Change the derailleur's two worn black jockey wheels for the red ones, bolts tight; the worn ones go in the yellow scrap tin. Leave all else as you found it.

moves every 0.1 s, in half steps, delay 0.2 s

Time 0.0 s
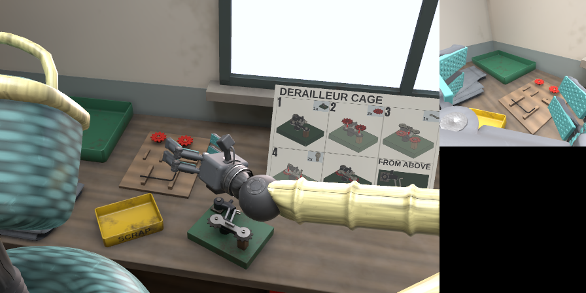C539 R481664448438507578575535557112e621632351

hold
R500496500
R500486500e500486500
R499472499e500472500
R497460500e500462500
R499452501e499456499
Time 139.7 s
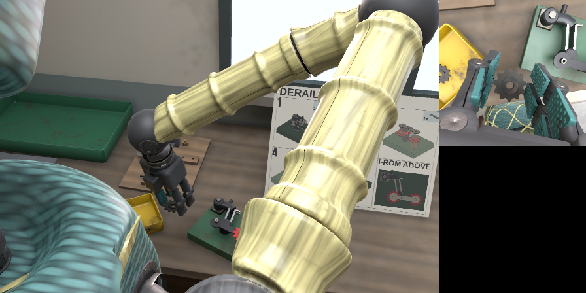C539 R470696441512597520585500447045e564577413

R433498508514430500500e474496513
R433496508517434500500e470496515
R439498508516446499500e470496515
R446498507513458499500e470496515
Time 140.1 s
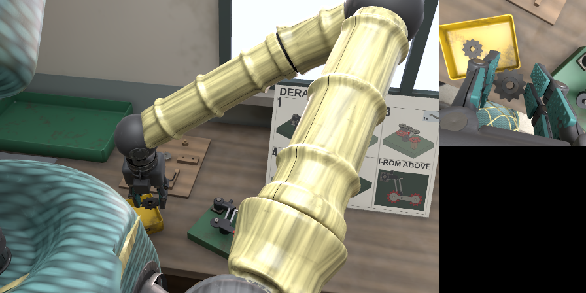C539 R457695442499596529600504493045e558576416

R459500506510470499500e476500512
R473500504506482500500
R487500501503490500500
hold
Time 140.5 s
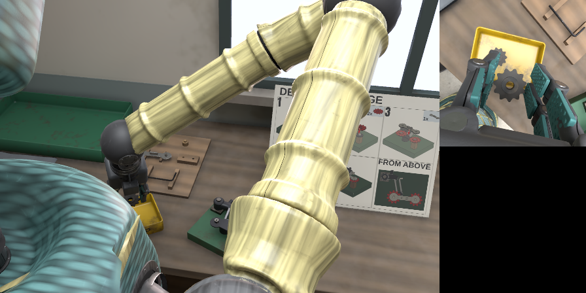C539 R444694444487592537595501531045e551575419

hold
R504514507
R508532517
R512552524e505542514
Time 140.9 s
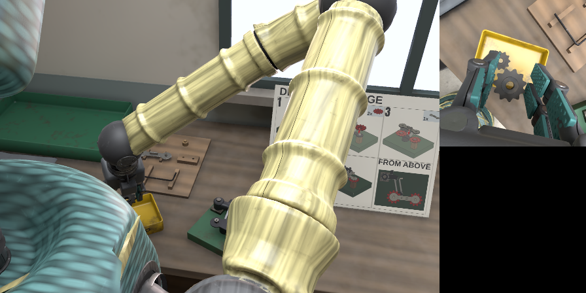C539 R442694445485591538593500537045e550575420

R513564529e505556517
R511566523
R505558511
R503544503
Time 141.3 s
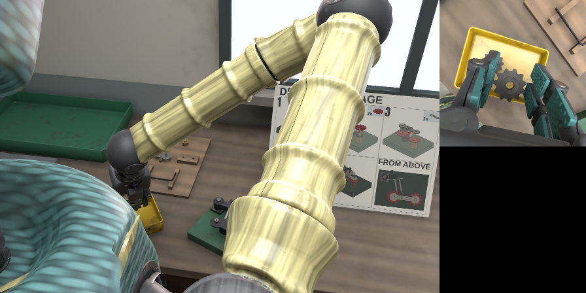C539 R444705450485592538593500537045e551583423

R500536500e501534510
R500528500
R500524500500500500510
R500514500
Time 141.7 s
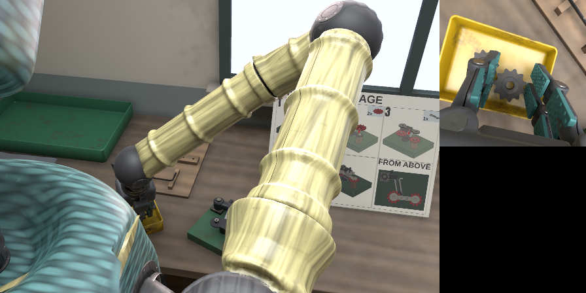C539 R445716451485591538593500537045e550592425

hold
hold
R499498499
R499488499
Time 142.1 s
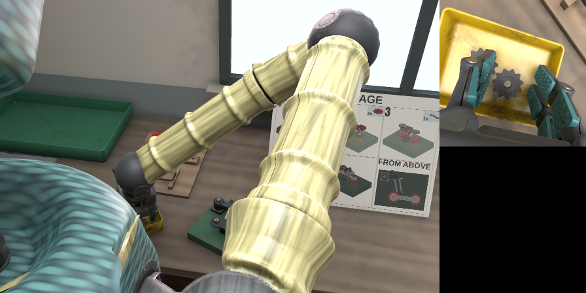C539 R445719451485591538593500537055e549594426

R500476500
R500470500
R500470500e506480492
R500470500e510482490
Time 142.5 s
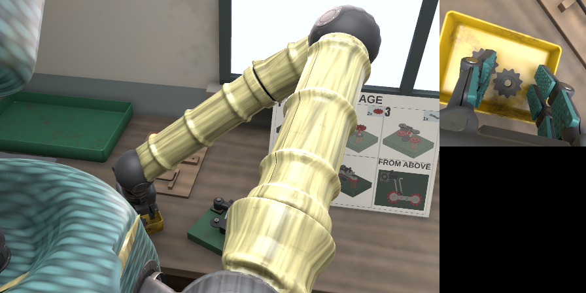C539 R445718451485591538593500537055e549592426

R500470503500502500515
R500472514
R499474528
R503478555500502500500e500480494
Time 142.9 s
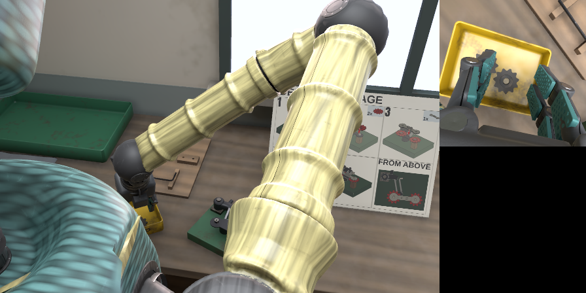C539 R445710452485591538593500537058e551587424

R505484581499504501500e496490498
R506488602499506501500e487496504
R505490616500506500500e480500508
R507492620499506499500e478510512
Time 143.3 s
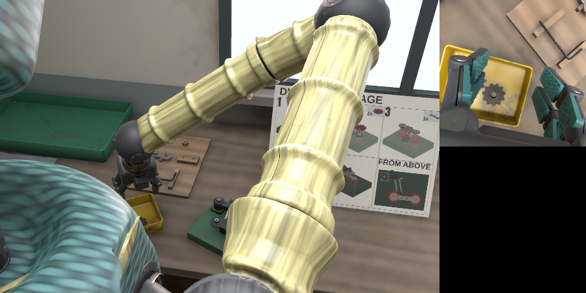C539 R446705463486592538594500535070e550583423

R507494620499508499500e474518516
R505498622500508500500e471524519
R505500622503508500500e470532520
R505498619501508499500e465536522
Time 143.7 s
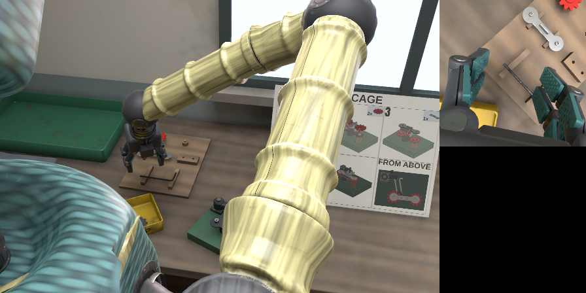C539 R447704486488592537595500531070e545585425

R507500612501506499500e467538520
R506500602503506500500e468538519
R503502588503506500500e470538518
R502500569e473532515
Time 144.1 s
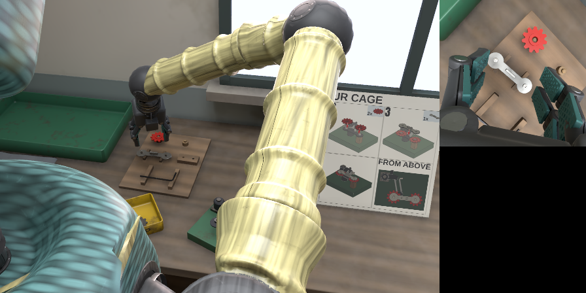C539 R449703512490593537597500525070e538592430

R503502555501502499500e479526509
R502502540
R499500525
R500498511
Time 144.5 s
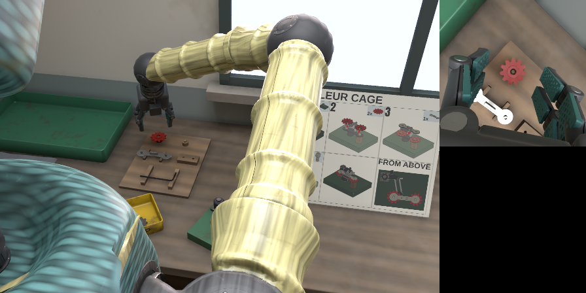C539 R450704530492592537598500522070e532600433

R500500503
hold
hold
R501512499500500500494
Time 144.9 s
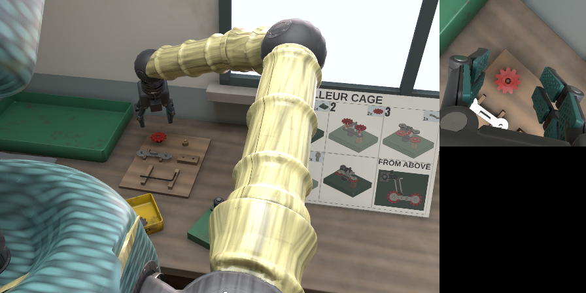C539 R450704535492592537598500522070e530602434

R501526499
R501538499
R500540500
R500536500e500528503
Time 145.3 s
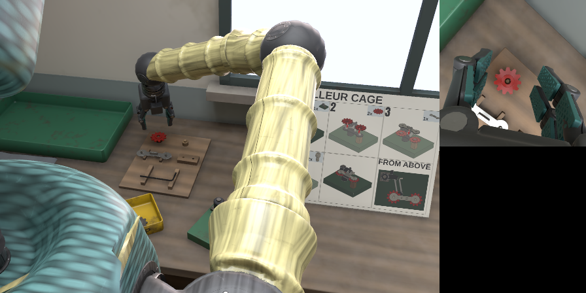C539 R450707535492592537598500522064e529603434

R500530500e501524501
R501524499
R499516499500500500460
R499508499500502500460
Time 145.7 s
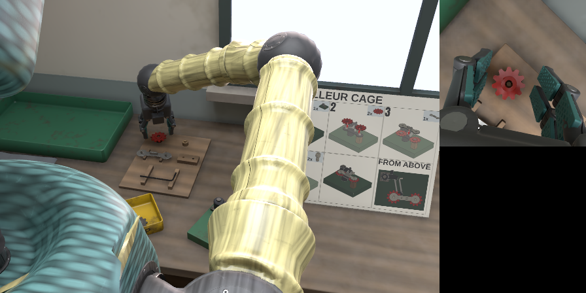C539 R451715535492592537598500522064e529609435

R500502500500502500460
R500500500500500500460
R500498500500498500490
R500486500500500500490
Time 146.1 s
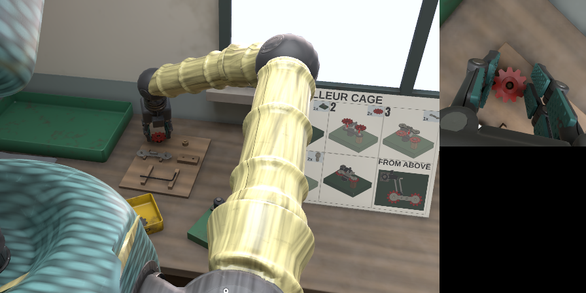C539 R451717535492592537598500521045e528609435

R500474497500502500490
R503468489499504501500
R511466476496510501500
R522464454494520503500e533456485
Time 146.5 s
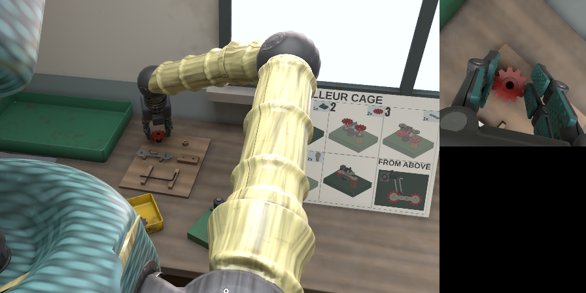C539 R451714535492592537598500521045e528607435

R533460430491530503500e543444479
R543460409489540503500e546434473
R548464399487546501500e545430469
R549470395487552501500e542436469
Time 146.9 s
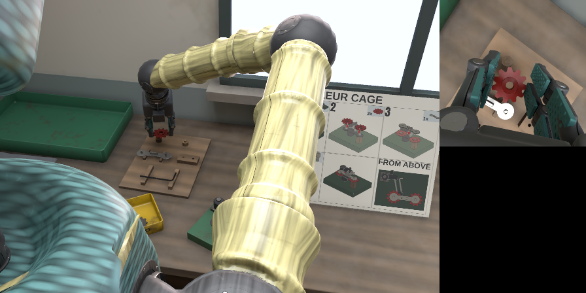C539 R455707525496594535600502506045e535597432

R549472395487556501500e536440468
R551474397489558500500e529444470
R548474397492560497500e525448471
R548476397492560494500e522450471
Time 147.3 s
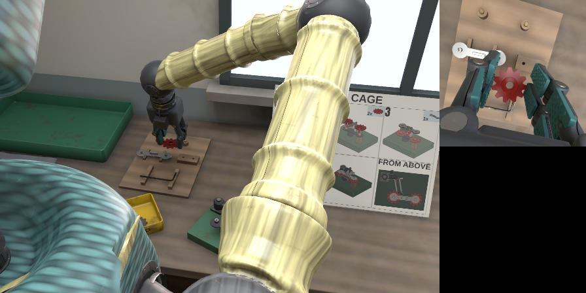C539 R466699503506596528595504468045e545582425

R548478397494560494500e518450469
R548480397496560493500e518452469
R549482395497560491500e515454469
R551486394499558490500e514456471
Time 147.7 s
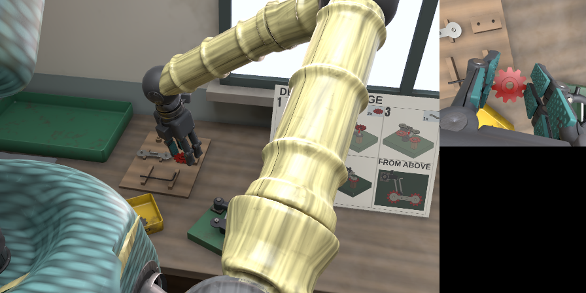C539 R476694480518597519571500430045e550571417

R552490392502556490500e514460471
R548498394502552490500e512468475
R545508399502546490500e509478480
R538522418502536490500e504492493
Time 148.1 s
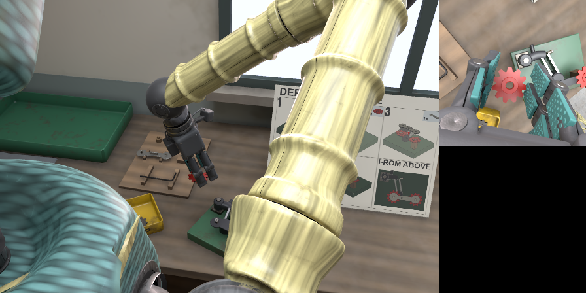C539 R486691460528595510540498408045e554561410

R530534439503528492500e498506504
R518540464502518496500e493516513
R507538485500510497500e490520518
R499530496e490520518
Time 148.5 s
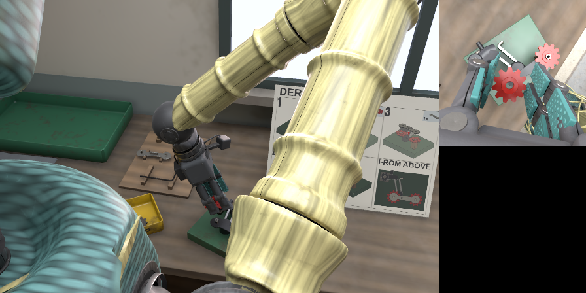C539 R495694440536593503510500400045e556559408

R499524499e495516513
R500512500
hold
hold
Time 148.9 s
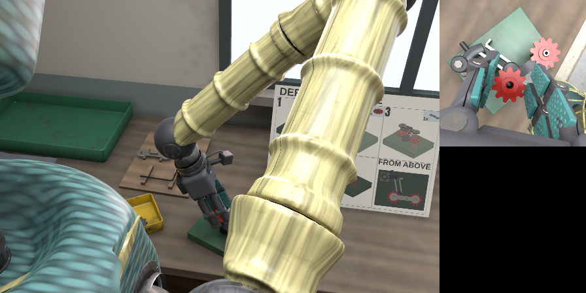C539 R497703436538592501503500400045e554563412

hold
R497502500
R497506500
R500508500
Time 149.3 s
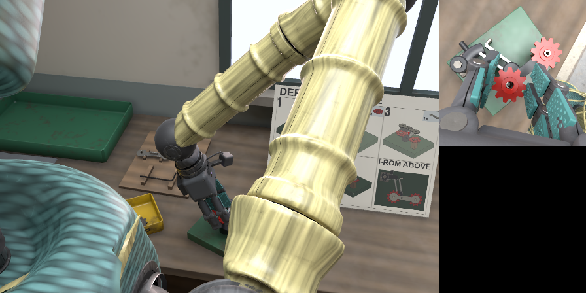C539 R497703437538592501503500400045e554563412

R500506500
R499508499
R499508499
R500508500
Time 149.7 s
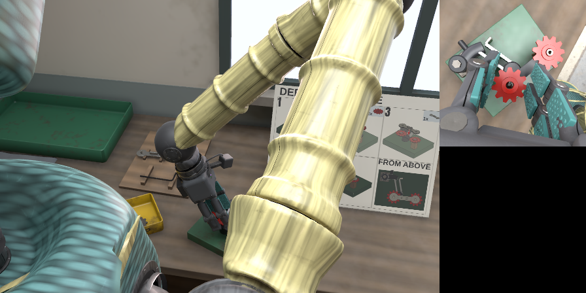C539 R497705437538592501503500400045e553564413

R500506500
R500506500
hold
R500500500
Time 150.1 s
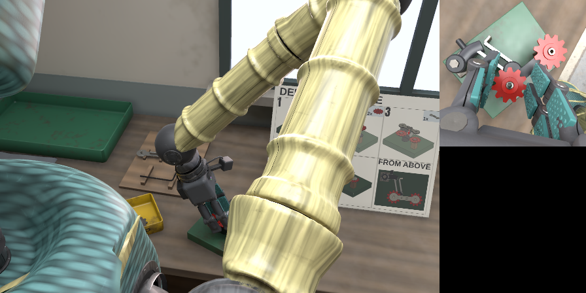C539 R497706437538592501503500400045e553565413

hold
hold
hold
hold
hold
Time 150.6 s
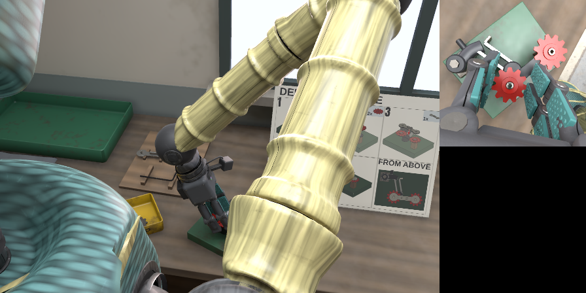C539 R497706437538592501503500400045e553565413

R499500499500500500519
hold
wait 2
R500498500
R500488500
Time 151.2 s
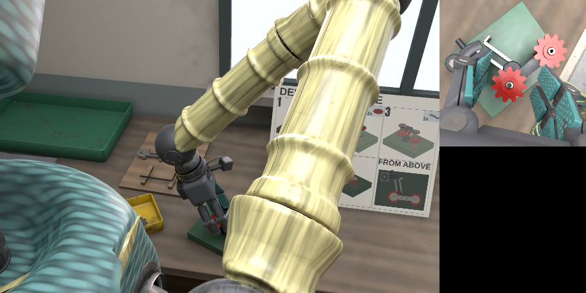C539 R497706436538592501503500400064e553565413

R499476501500500500517
R497466503499498501500
R493460510497492503500
R481458532493484504500e507486487
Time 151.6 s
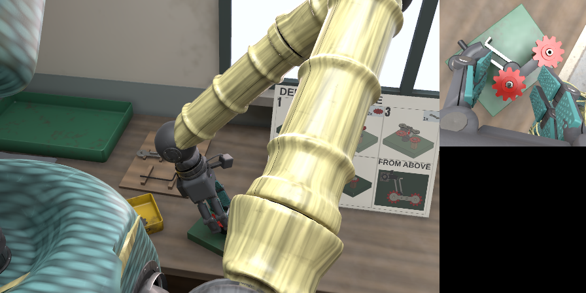C539 R497704437538592501503500400065e553563412

R466458554490476507500e503498497
R450470578488468511500e494512511
R439484596487460512500e484530526
R436496602487454512500e481544535
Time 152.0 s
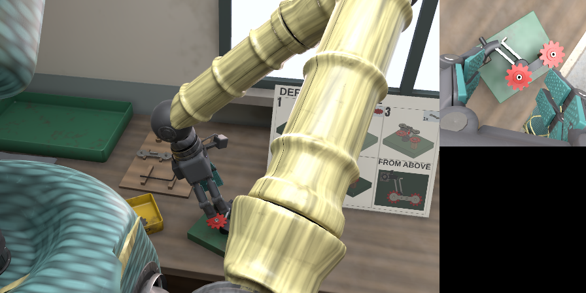C539 R493695443535594501515495401081e554559409

R436504602487452515500e482552536
R437512599488450517500e481558538
R437516596491448517500e478562538
R438518597493448515500e475566538
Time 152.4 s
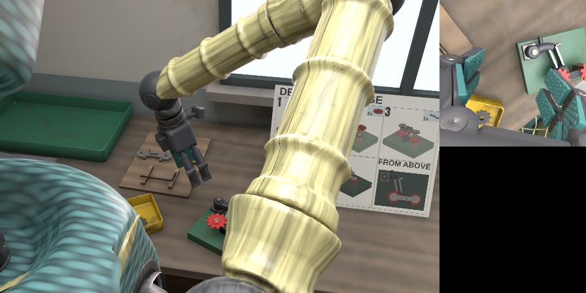C539 R481692462527596500543488410081e550568416

R437518599494448517500e469570537
R437522599495450515500e465570536
R438524595498454516500e459572536
R444526586500460514500e458568531
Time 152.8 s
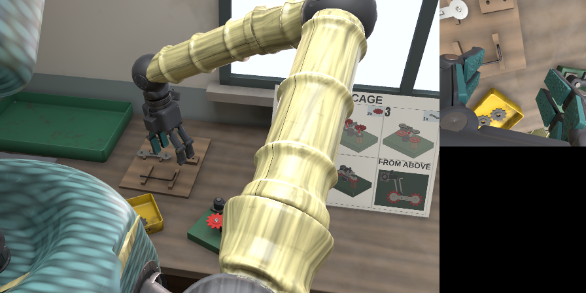C539 R465696486513599499578489439081e544583425

R453528575500466511500
R462530558503474509500
R471530544503482506500
R481526529503488503500
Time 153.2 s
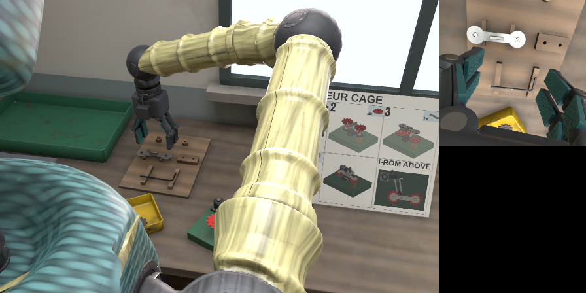C539 R453701505503600499594496466081e534598432

R491522514503492503500
R496514504
hold
hold
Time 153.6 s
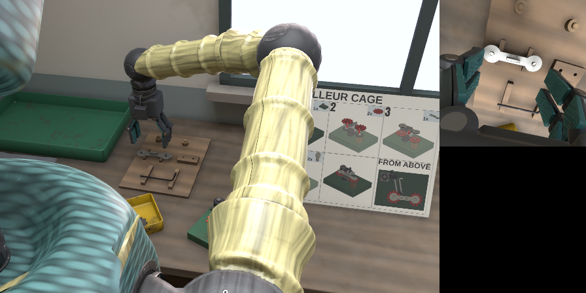C539 R449706512501600499597499476081e528604435

R500500500
R501500499500500500460
R500508492500498500460
R496516484500498500460
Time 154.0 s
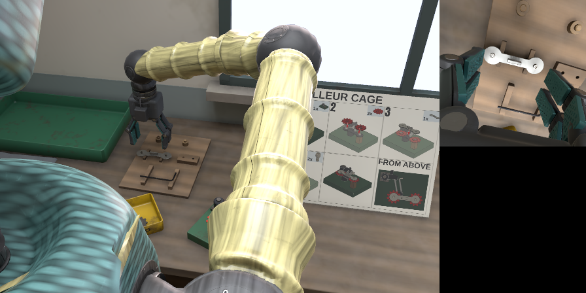C539 R449708513500600500597500477081e528605435

R496524484500496500463e506514500
R498530486500494500500e506518500
R499530490e500518503
R500524497500498500500e497514503
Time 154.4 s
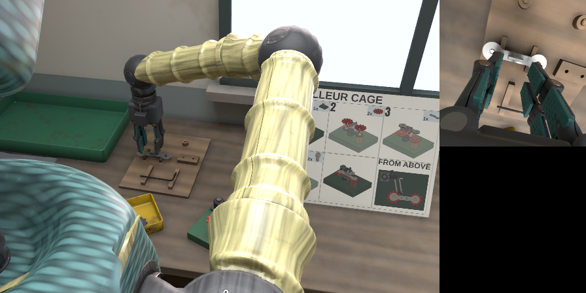C539 R448710510500600500598500478036e529606435

R499520499e499514501
R499518499
R500510500
R500504500500500500469
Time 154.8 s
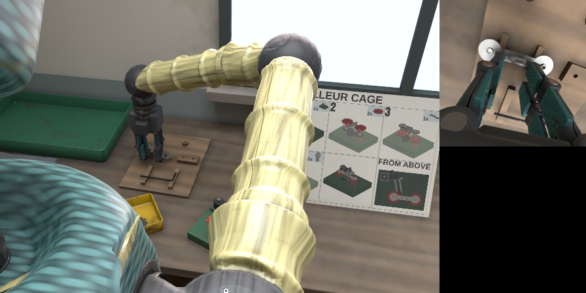C539 R448717509500600500598500481031e529610435

hold
R500500500
hold
R500498500
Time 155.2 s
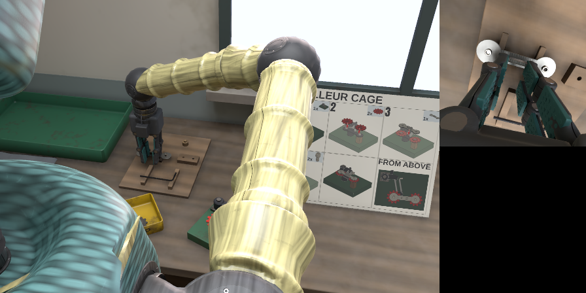C539 R448718509500600500598500481023e529611435

R500488500
R500476500
R503466494
R505460487500502500500
R516448471500506500500e536460485
